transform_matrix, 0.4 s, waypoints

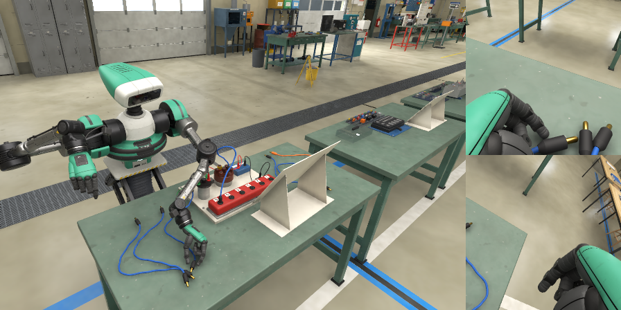R 465 -324 320, 1 1 -100, 99 -14 1, 16, tips 15 25 124, 16 68 125, 6 44 74, -10 40 66, -21 39 60. L 678 -80 14, 42 -49 -76, -74 -67 2, 13, tips 15 -26 124, 16 -66 125, 7 -43 70, -10 -41 62, -22 -39 56. Base. Camera 1362 -486 917, -67 57 -48, 63 77 4
right matrix: 0.137 0.990 0.010 0.465 0.990 -0.137 0.010 -0.324 0.012 0.008 -1.000 0.320; gripper: 0.016; thumb: 0.015 0.025 0.124; index: 0.016 0.068 0.125; middle: 0.006 0.044 0.074; ring: -0.010 0.040 0.066; little: -0.021 0.039 0.060
left matrix: 0.524 -0.739 0.424 0.678 -0.552 -0.674 -0.492 -0.080 0.649 0.023 -0.760 0.014; gripper: 0.013; thumb: 0.015 -0.026 0.124; index: 0.016 -0.066 0.125; middle: 0.007 -0.043 0.070; ring: -0.010 -0.041 0.062; little: -0.022 -0.039 0.056
base: 0.000 0.000 0.000

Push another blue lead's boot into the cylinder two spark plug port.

right matrix: 0.137 0.990 0.009 0.466 0.990 -0.137 0.010 -0.324 0.011 0.008 -1.000 0.320; gripper: 0.015; thumb: 0.015 0.026 0.124; index: 0.015 0.068 0.125
left matrix: 0.525 -0.739 0.423 0.679 -0.552 -0.674 -0.492 -0.081 0.648 0.025 -0.761 0.008; gripper: 0.017; thumb: 0.015 -0.026 0.125; index: 0.014 -0.072 0.126; middle: 0.007 -0.043 0.074; ring: -0.010 -0.041 0.066; little: -0.022 -0.039 0.060
